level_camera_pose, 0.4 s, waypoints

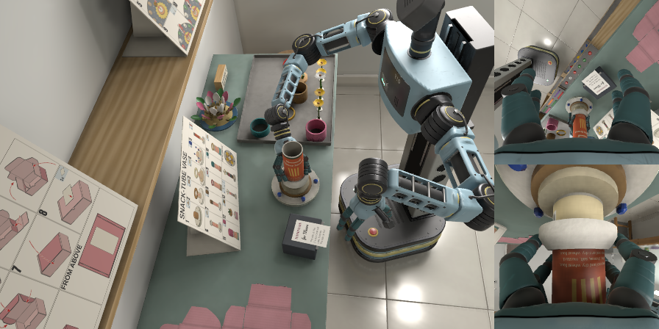R -7 1265 826, 21 59 -78, 97 0 26, 94, tips 18 -53 131, 19 57 131, -19 38 133, -19 -38 133. L 174 1065 528, 0 100 0, -89 0 -46, 112, tips 19 66 131, 19 -66 131, -19 -66 131, -19 66 131. Base. Camera 1362, -11 81 57, 99 14 0
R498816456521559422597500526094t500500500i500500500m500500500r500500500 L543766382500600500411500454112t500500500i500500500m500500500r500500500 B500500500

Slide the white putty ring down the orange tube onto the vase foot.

R498825457520559422597500525079t500512501i500480502m500498500
